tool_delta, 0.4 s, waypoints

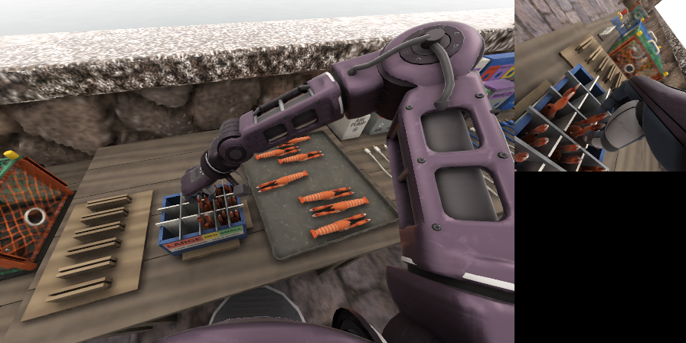R -138 376 223, -5 99 11, -97 -2 -26, 13, tips 12 21 105, 13 57 105, 6 37 58, -8 35 51, -18 33 46. Base. Head -1 50. Camera 521, 0 77 64, 100 0 0

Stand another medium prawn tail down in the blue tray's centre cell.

R501500498500500500487t501506499i501495499m500500500r500500500l501500500 B500500500
